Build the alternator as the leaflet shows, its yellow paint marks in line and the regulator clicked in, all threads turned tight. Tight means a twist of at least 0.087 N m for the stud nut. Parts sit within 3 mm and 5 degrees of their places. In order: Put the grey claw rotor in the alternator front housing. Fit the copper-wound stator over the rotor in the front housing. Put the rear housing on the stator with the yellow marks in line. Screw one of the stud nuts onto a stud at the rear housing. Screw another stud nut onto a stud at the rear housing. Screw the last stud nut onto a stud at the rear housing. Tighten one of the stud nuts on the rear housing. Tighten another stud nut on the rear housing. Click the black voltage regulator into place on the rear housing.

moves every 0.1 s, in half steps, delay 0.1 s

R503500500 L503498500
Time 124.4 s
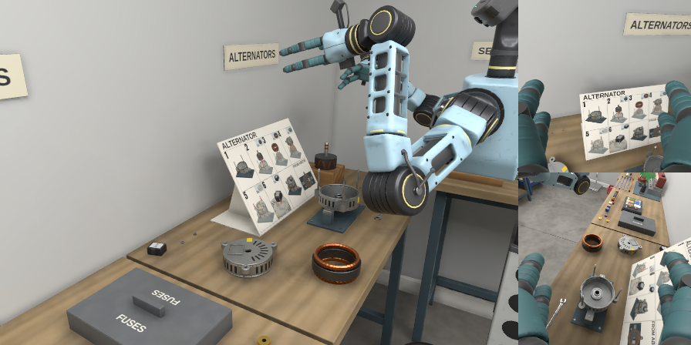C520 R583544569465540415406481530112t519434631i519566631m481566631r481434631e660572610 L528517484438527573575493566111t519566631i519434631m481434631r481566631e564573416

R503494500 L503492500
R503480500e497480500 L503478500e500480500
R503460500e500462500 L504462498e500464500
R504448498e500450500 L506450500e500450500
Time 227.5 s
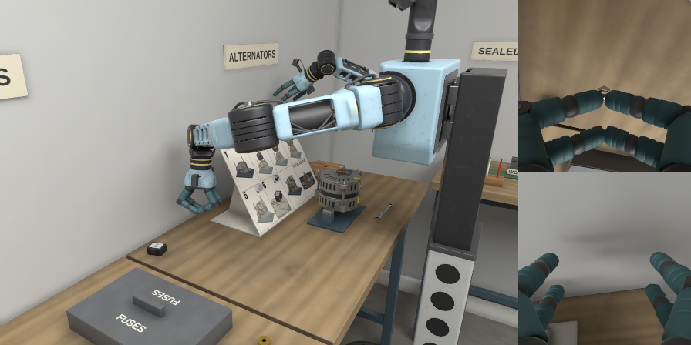C520 R527562637438561549563500578087t519448631i519552631m481552631r481448631e632554621 L461623491495598483597501477000t519508609i519491609m481494608r481506608e499548434

L536500473
hold
L507500495m500504497r500496497
Lt500497499i500505497m500502499r500498499
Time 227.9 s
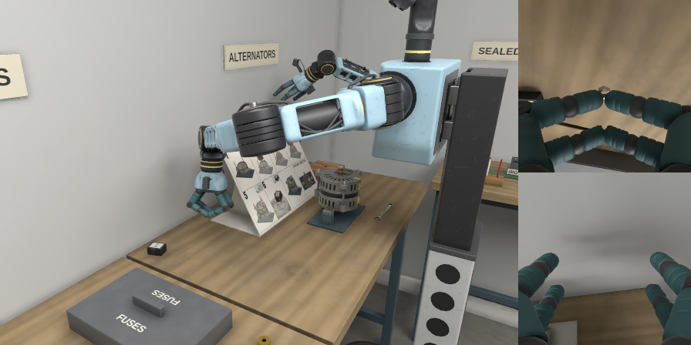C520 R527562637439561550563500578087t519448631i519552631m481552631r481448631e632554621 L467623487495598483597501477000t519508609i519491609m481494608r481506608e501547430

Lt500498499i500504497m500501499r500499499
hold
B497500500
B487500500
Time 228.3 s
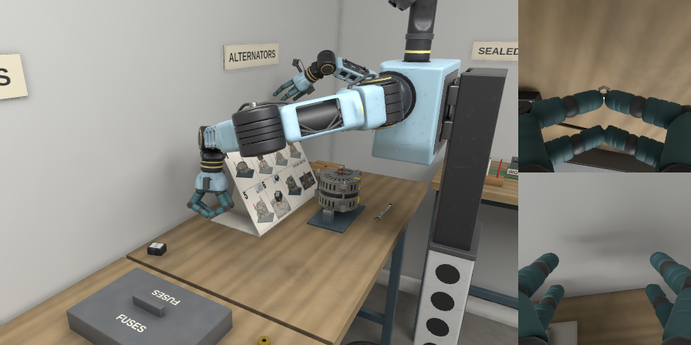C520 R527562637439561550563500578087t519448631i519552631m481552631r481448631e632554621 L467623487496598483597500477000t519508609i519491609m481494608r481506609e501547430

B474500500
B461500500
B450500500
B442500500
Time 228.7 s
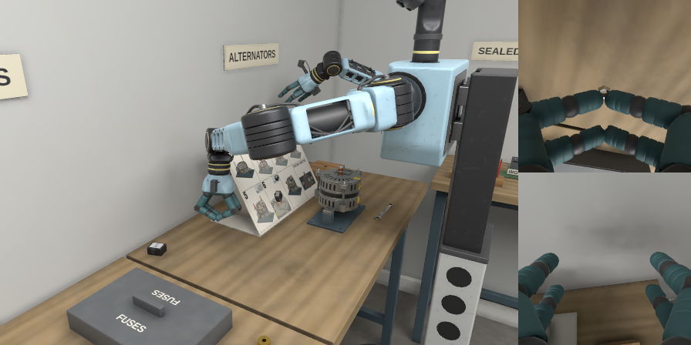C520 R537563630439562549563500578087t519448631i519552631m481552631r481448631e646554613 L477623480496598483597500477000t519508609i519491609m481493608r481506608e514547420

B438500500
B438500500
B440500499
B445500499
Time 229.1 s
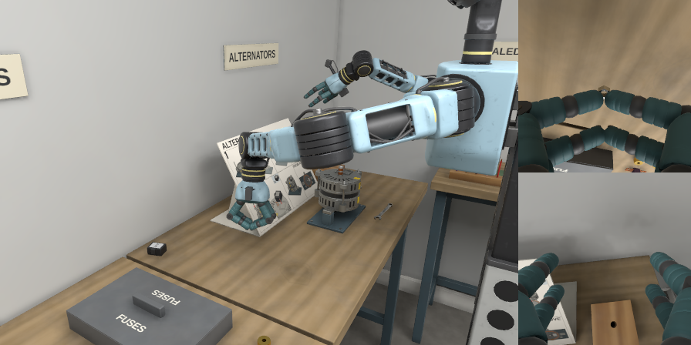C520 R560562616438561550563500578087t519448631i519552631m481552631r481448631e668554599 L500623466496598483597500477000t519508609i519491609m481494608r481506608e536547407

B453501500
B465501500
B478500500
B491500500
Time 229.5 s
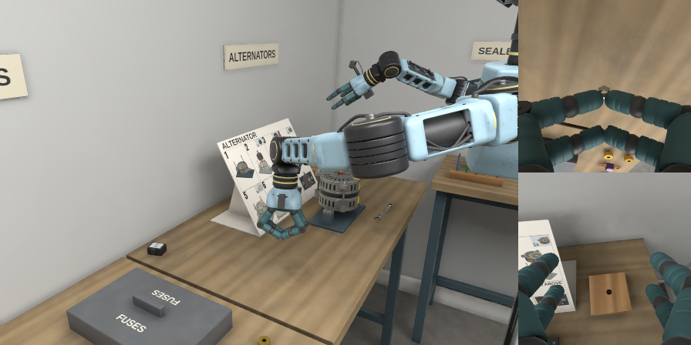C520 R577562605438561550563500578087t519448631i519552631m481552631r481448631e681555590 L516623456495598483597501477000t519508609i519491609m481494608r481506608e550547399

hold
hold
hold
hold
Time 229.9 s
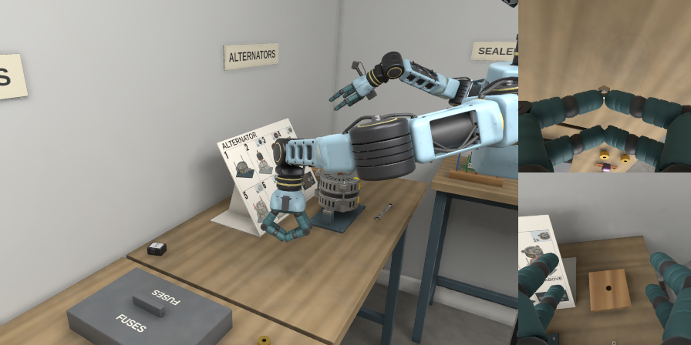C520 R575563606439562549563500578087t519448631i519552631m481552631r481448631e681555590 L515624456496598483597500477000t519508609i519491609m481494608r481506608e550547399

hold
hold
hold
hold
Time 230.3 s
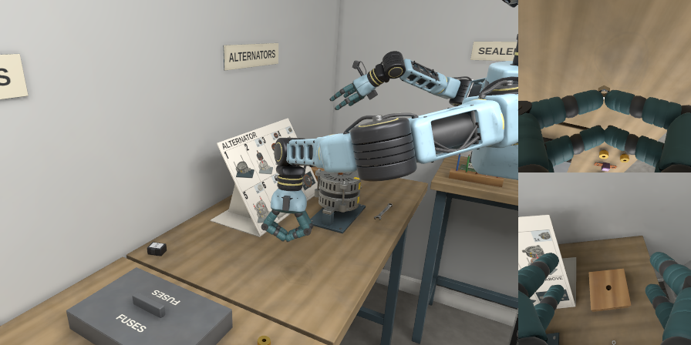C520 R577562605438561550563500578087t519448631i519552631m481552631r481448631e681554590 L516623455496598483597500477000t519508609i519491609m481494608r481506608e550547398

L505496507507488510500
L509488517518474519500
L515482530533452533500
L520476543546436542500
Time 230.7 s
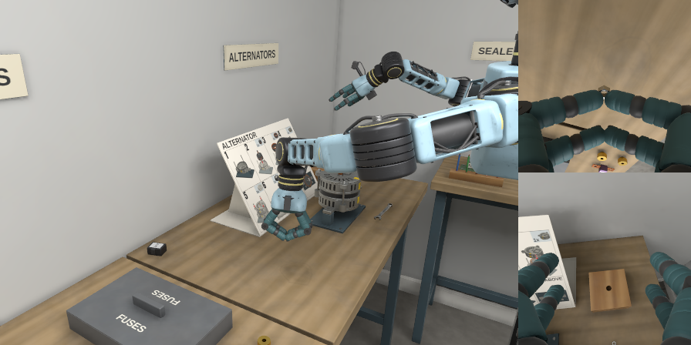C520 R576562606439561550563500578087t519448631i519552631m481552631r481448631e681554590 L516623457492599486598505483000t519508609i519491609m481494608r481506608e551547397

L524474554561420546500
L527470563574410544500t500497498m500502498r500498498
L530468568584406533500i500505497m500503498r500497498
L533468571590404520500t500496497i500506496r500496497
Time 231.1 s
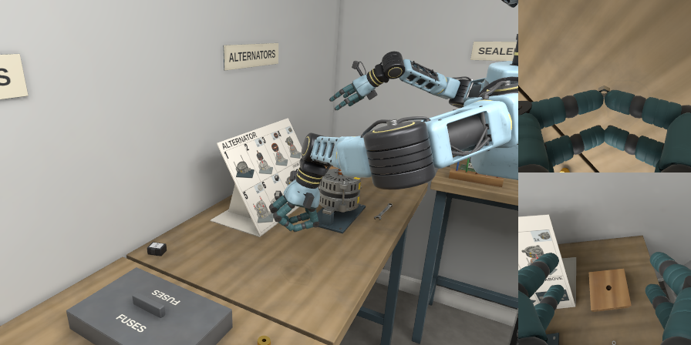C520 R576562605439561550563500578087t519448631i519552631m481552631r481448631e681554590 L519618466468594508591528531000t519508609i519491609m481494608r481506608e554547389

L534470572594406507500m500504497
L537470572596406496500i500507495m500505497r500495497
L540470572595408482500
L543470572596410469500e495534523
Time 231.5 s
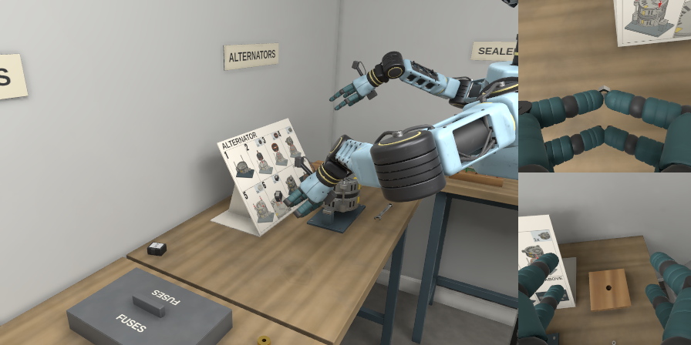C520 R576562605439561550563500578087t519448631i519552631m481552631r481448631e681554590 L525612480447578533550497587000t519508609i519491609m481494608r481506608e556553388

L541470570592412456500e491532530
L544472570590414447500
L545472569584416438500
L547472567579416432500
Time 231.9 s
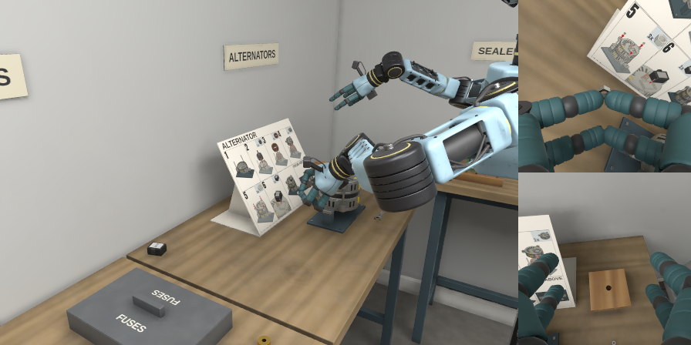C520 R576562605439561550563500578087t519448631i519552631m481552631r481448631e681554590 L532607493446571545495443582000t519508609i519491609m481494608r481506608e555559393

L548472566570414426500
L551474566562412421500
L552474564549408417500e492548588
L555476561535404415500e493542608
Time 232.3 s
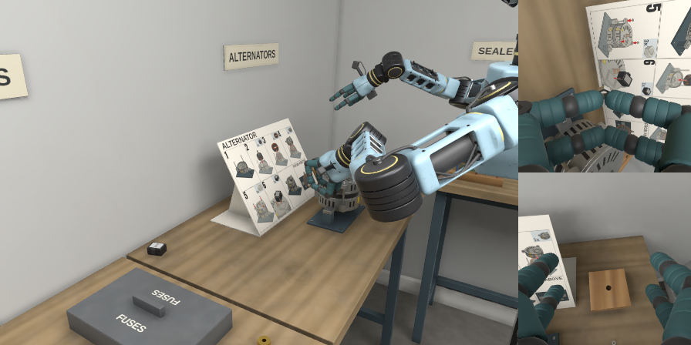C520 R576562605439561550563500578087t519448631i519552631m481552631r481448631e681554590 L539603503452573549441432543000t519508609i519491609m481494608r481506608e554565401

L558478558518402416500
L559480554504400416500
L559482551490400423500e506510647
L557484547482402431500e497472636
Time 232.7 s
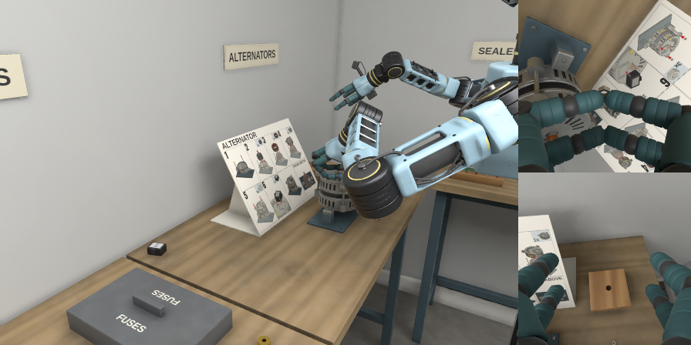C520 R576562606439561550563500578087t519448631i519552631m481552631r481448631e681554590 L549600514470589533405475481000t519508609i519491609m481494608r481506608e554573427

L551494542476412443500e494450614
L541506532477424457500e497448586
L526520519482448472500e499464551
L514528508489470485500e501484525
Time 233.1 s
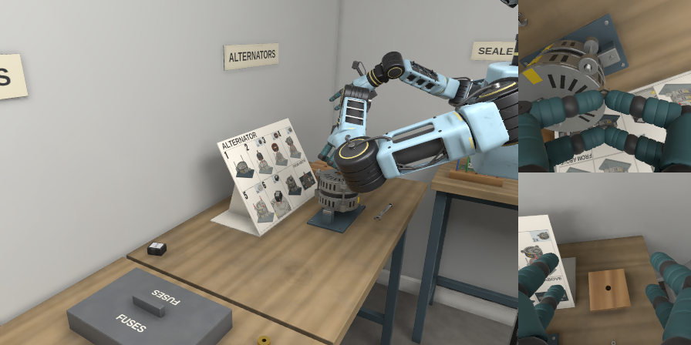C520 R576562606439561550563500578087t519448631i519552631m481552631r481448631e681554590 L558600521490599510422498438000t519508609i519491609m481494608r481506608e554565443

L507522501
L501512499i500505496m500503498r500497498
Lt500498498i500504497m500501499r500499499
hold
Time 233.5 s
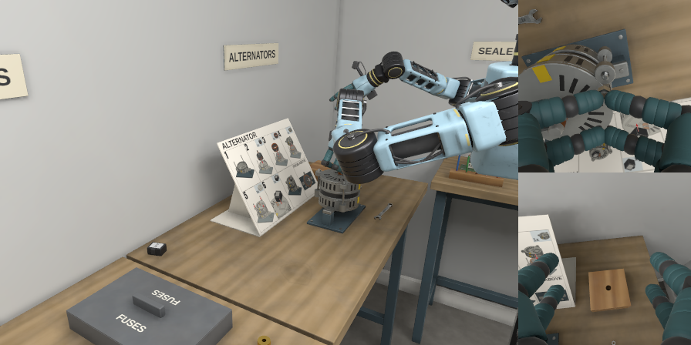C520 R576562606439561550563500578087t519448631i519552631m481552631r481448631e681555590 L560603522494600506428499431000t519508609i519491609m481494608r481506608e554565445

hold
hold
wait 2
L500498494
hold
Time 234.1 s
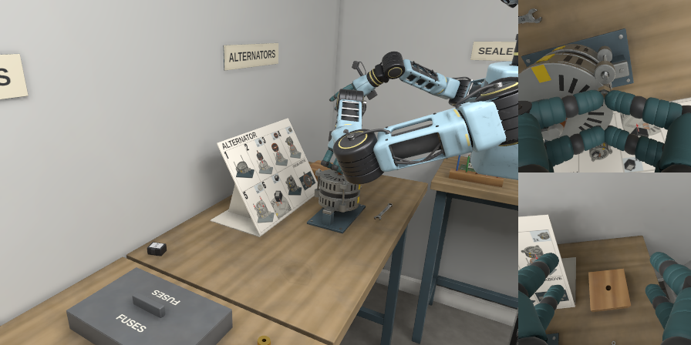C520 R576562606439561550563500578087t519448631i519552631m481552631r481448631e681554590 L559603522494600506427500431000t519508609i519491609m481493608r481506608e554565444

L500498494500498500500
hold
hold
hold
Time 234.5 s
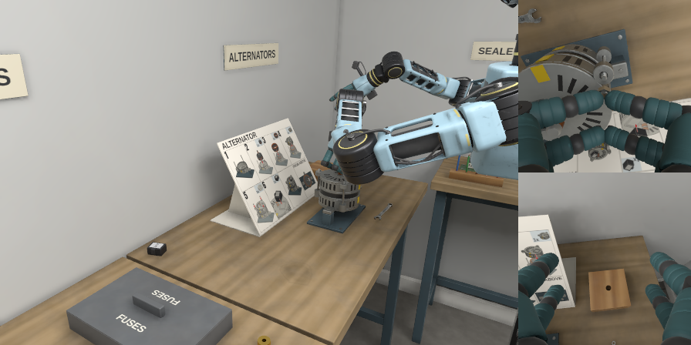C520 R576562606439561550563500578087t519448631i519552631m481552631r481448631e681554590 L559603522494600506428499431000t519508609i519491609m481493608r481506608e554565444

L503502497
L504504496
L505508494
L504510493
L503512494
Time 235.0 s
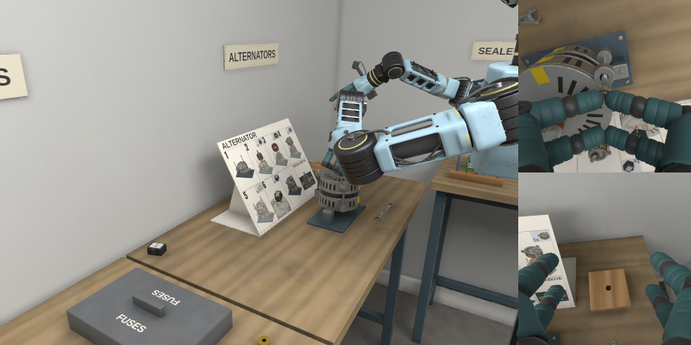C520 R576562606439561550563500578087t519448631i519552631m481552631r481448631e681554590 L560604522494600506428499431000t519508609i519491609m481493608r481506608e554566444

L501514496
L500514497
L501512499
L501510499
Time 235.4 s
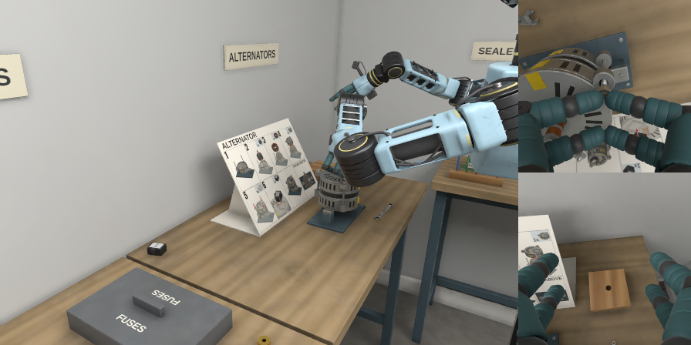C520 R576562606439561550563500578087t519448631i519552631m481552631r481448631e681554590 L560607521494600506428499431000t519508609i519491609m481493608r481506608e554567443

L503510497
L501508496
L500506497
L500506497
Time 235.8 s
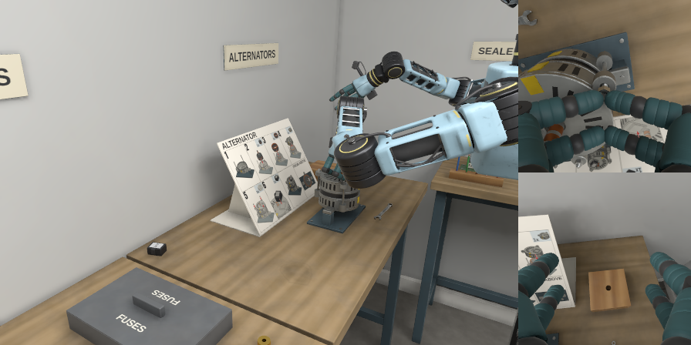C520 R576562606439561550563500578087t519448631i519552631m481552631r481448631e681554590 L560609521494600506428499431000t519508609i519491609m481493608r481506608e554567443

L500506497
hold
hold
L509502502500550500500t500497498i500505496m500503498r500497498
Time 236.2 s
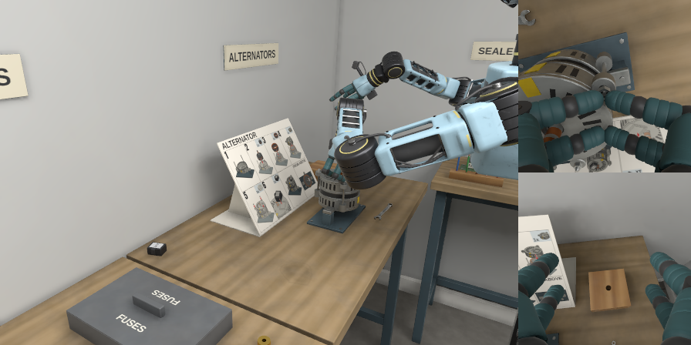C520 R576562606439561550563500578087t519448631i519552631m481552631r481448631e681554590 L560609521494600506428499431000t519508609i519491609m481493608r481506608e554568443

L516502506500600500500t500494496i500509493m500507495r500493495
L521502506500636500500t500491494i500513490m500511491r500489491
L524502503500648500500t500490492i500515487m500513489r500487489
L527502497500652500500t500489491i500517485m500513488r500487488
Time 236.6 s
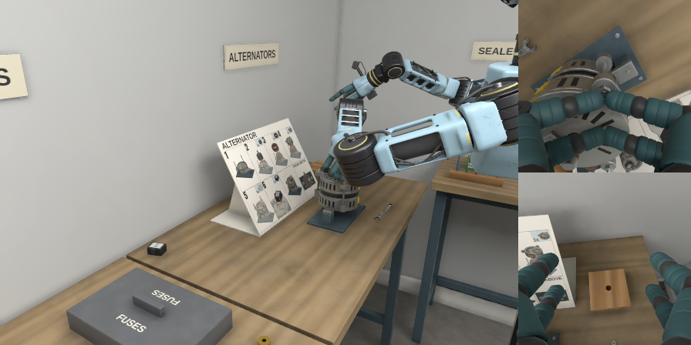C520 R576562606439561550563500578087t519448631i519552631m481552631r481448631e681554590 L562609523498600508402499478000t519508609i519491609m481495608r481505608e553565443

L525502493500652500500
L523502486500652500500
L522502482500652500500
L517502478499652499500
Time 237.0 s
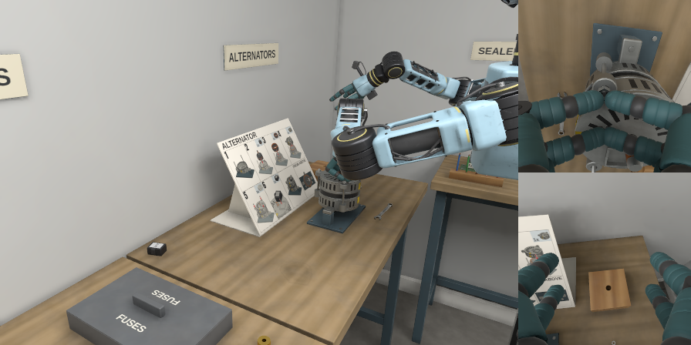C520 R576562606439561550563500578087t519448631i519552631m481552631r481448631e681555590 L566609522504600507415499553000t519508609i519491609m481495607r481505607e552562443

L513502477499652499500
L507502474499652499500
L503502473500652500500
L497502473500652500500
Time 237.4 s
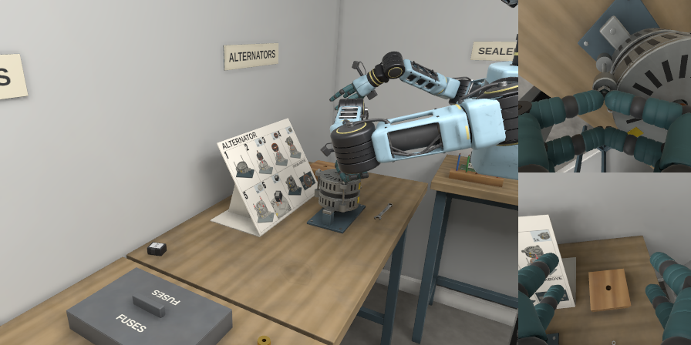C520 R576562605439561550563500578087t519448631i519552631m481552631r481448631e681555590 L569610518508600501488500599000t519508609i519491609m481495607r481505607e551559443

L492502473499652499500
L488502478499652499500
L482502481497652500500
L480502487497652500500
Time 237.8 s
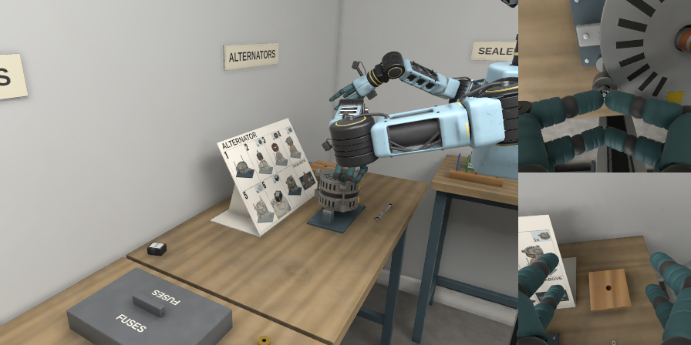C520 R576562605439561550563500578087t519448631i519552631m481552631r481448631e681555590 L567610514506600494570500572000t519508609i519491609m481495607r481505607e550555442

L478502491497652500500
L477502495499652499500
L477502501499652499500
L479502508499652501500
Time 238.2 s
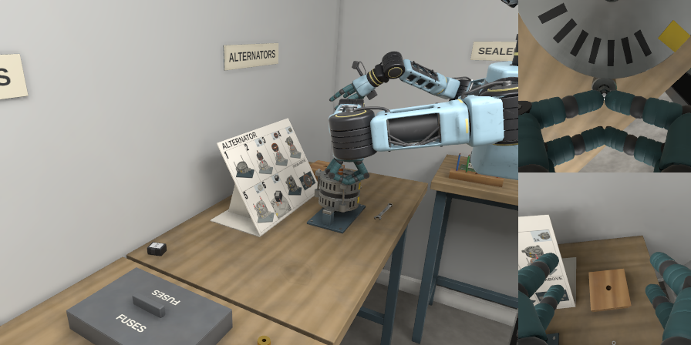C520 R576562605439561550563500578087t519448631i519552631m481552631r481448631e681555590 L563610513498600492598500480000t519508609i519491609m481495607r481505607e549551442

L481502512499652501500
R503498497 L485502516499652501500
L491502516499636501500t500492494i500513489m500510492r500490492
L497502506499554501500t500497498i500505497m500504498r500496498
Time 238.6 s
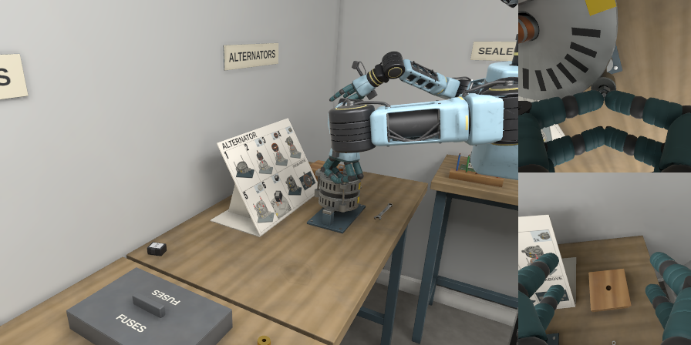C520 R576562605439561550563500578087t519448631i519552631m481552631r481448631e681554590 L559610515492600496547500412000t519508609i519491609m481495607r481505607e548548443

L505502491499460501500t500501500i500499500m500499500r500501500
L513502482497388503500t500503500i500496500m500497500r500503500
L518502481499358504500t500506500i500494500m500495499r500505499
L521500484497350503500t500507500i500493500m500494500r500506500
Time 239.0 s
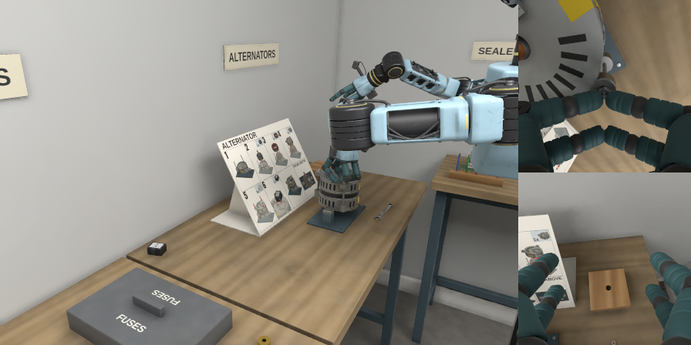C520 R577562606439561550563500578087t519448631i519552631m481552631r481448631e681554590 L560610515492599493564500423003t519510609i519490608m481492608r481507608e549549443

L522498488497350503500t500504501m500494501r500506501
L524498492497350500500t500501500i500499500e507526507
L525498496497348500500
L524498503497348500500
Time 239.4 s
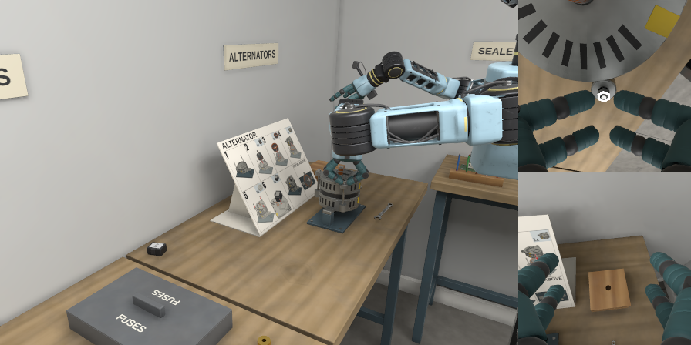C520 R577562606439561550563500578087t519448631i519552631m481552631r481448631e681554590 L563610513499599488599500489014t519515609i519484609m481487608r481513608e549552444

L523500508497348500500
L519500512497350497500
L513500515498350496500
L508498518500350497500
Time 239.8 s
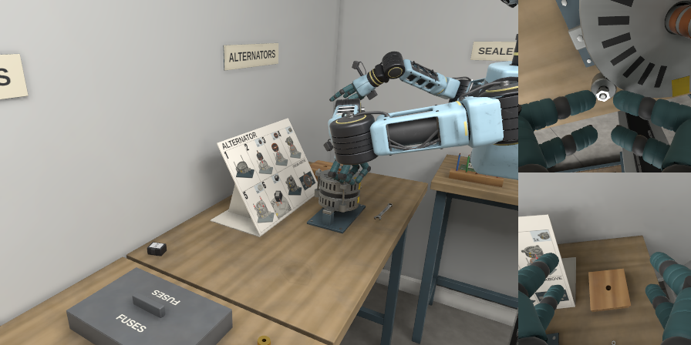C520 R577562606439561550563500578087t519448631i519552631m481552631r481448631e681554590 L568610515511599491562500578013t519514609i519485609m481486609r481514609e550557444

L506498520500350497500
L501498520501350496500
L497498519501348496500
L491498516503348497500
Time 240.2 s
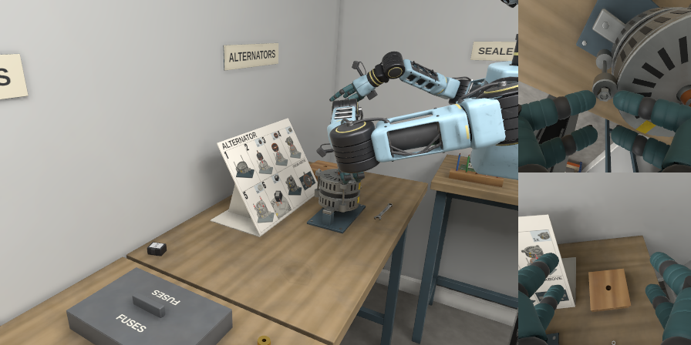C520 R576562606439561550563500578087t519448631i519552631m481552631r481448631e681554590 L568610519515599503479500598013t519514609i519485609m481486609r481514609e550560440

L488500516501348499500
L484500512503350500500
L481500509503350500500
L478498504503350500500e508522497
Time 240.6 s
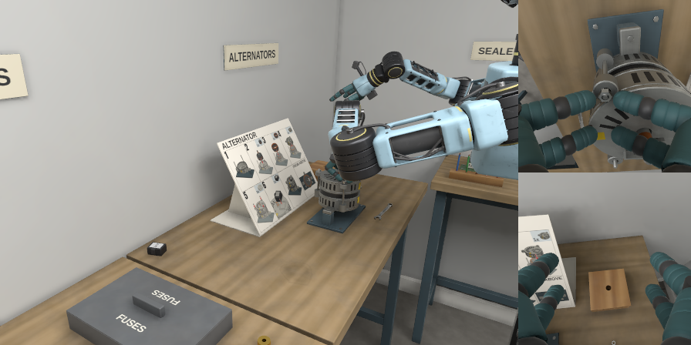C520 R576562606439561550563500578087t519448631i519552631m481552631r481448631e681554590 L566610522507599515411500545012t519514609i519485609m481486609r481514609e551562438

L477498498501348499500t500495500i500505500m500505500r500495500
L480498492501348499500
L483500489500356500500t500495500r500495500
L487500491501398501500t500495500i500505500m500505500r500495500
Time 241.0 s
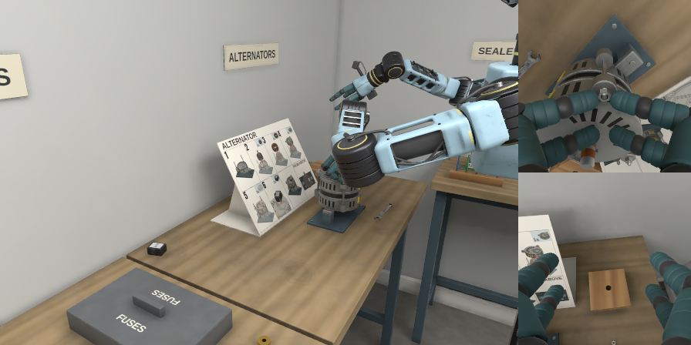C520 R576562606439561550563500578087t519448631i519552631m481552631r481448631e681554590 L561610522493599516409500459005t519510609i519489609m481490609r481510609e553566439

Lt500501500i500505500m500505500r500495500
Li500500501m500505500
Lt500497498i500503497m500503497r500497497
L500502497500500500500i500503498r500497497
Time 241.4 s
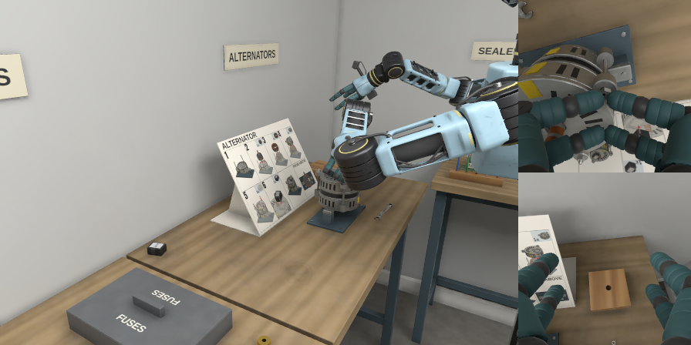C520 R577562606439561550563500578087t519448631i519552631m481552631r481448631e681554590 L560609522488598513428500431001t519510609i519492609m481494609r481507610e553567440

Li500503498
L504500498500526500500t500496498i500504497m500503497r500497497
L510500504500574500500i500505497r500496497
L517500505500618500500t500496497i500506496m500504497
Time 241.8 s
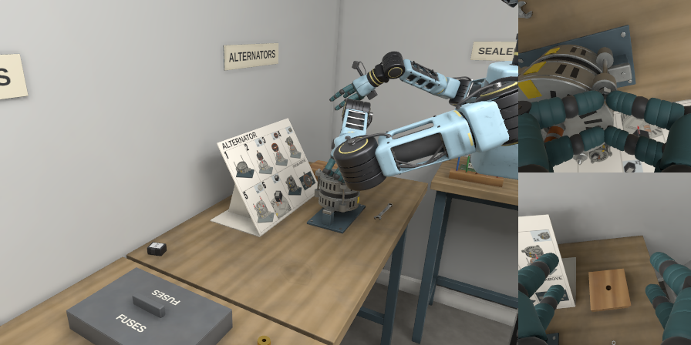C520 R576562605439561550563500578087t519448631i519552631m481552631r481448631e681554590 L560609521488598513426500433001t519509609i519491608m481494608r481506608e553567440

L523502505500642500500
L524502500500650500500t500495497i500507495m500505496r500495496
L524500495500650500500
L524500489500650500500t500494496i500508494m500506495r500494495
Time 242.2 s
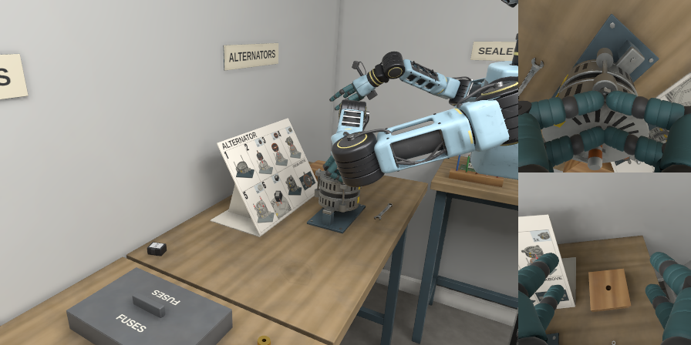C520 R576562605439561550563500578087t519448631i519552631m481552631r481448631e681554590 L564609523500599517400500501001t519509608i519492608m481494607r481506608e552564438

L522500485500650500500
L518500481500652500500t500493496i500509493m500507495r500493495
L513500477500652500500
L509500476500652500500t500493495i500510492m500508494r500492494
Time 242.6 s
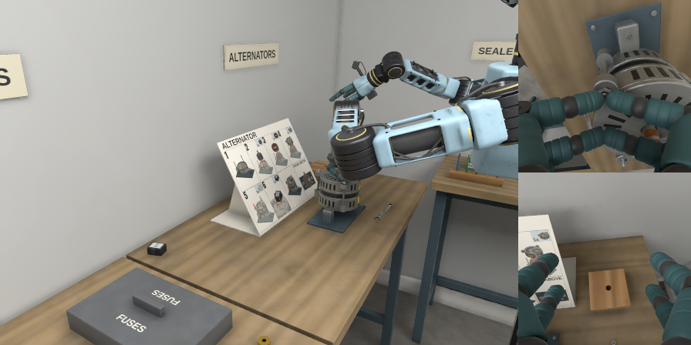C520 R576562606439561550563500578087t519448631i519552631m481552631r481448631e682554590 L568609520514599509447500585001t519508609i519491608m481494607r481505607e550560440

L505502474500650500500
L499500475500650500500t500492494i500512491m500509493r500491493
L493500475499650499500
L488500478499652499500
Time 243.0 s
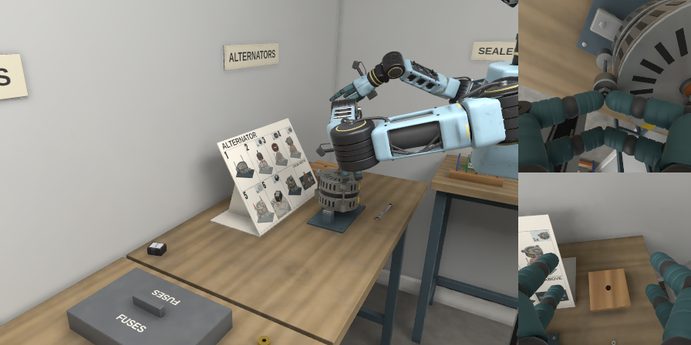C520 R577562606439561550563500578087t519448631i519552631m481552631r481448631e682554590 L568610517516599496521500598000t519508608i519492608m481494607r481505607e550558443

L485500481499652499500t500491494i500513490m500510492r500490492
L481500485500652500500
L480500490500650500500t500491493i500514489m500511491r500489491
L477502495500650500500t500490492i500515487m500512490r500488490
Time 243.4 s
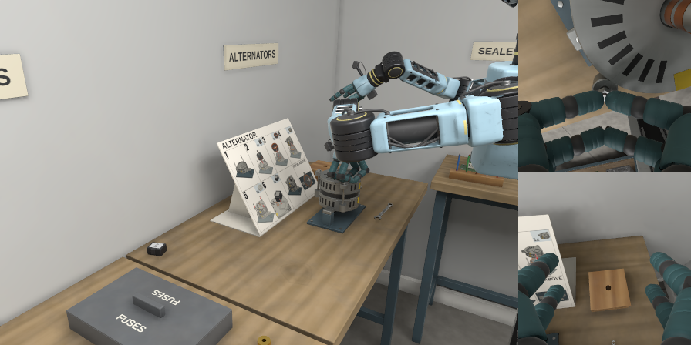C520 R577562606439561550563500578087t519448631i519552631m481552631r481448631e681554590 L565609513505599484594500534000t519508608i519491608m481495607r481505607e550553446

L477500501497650500500
L479500505499652501500
L481500509499652501500
L484502515499652501500
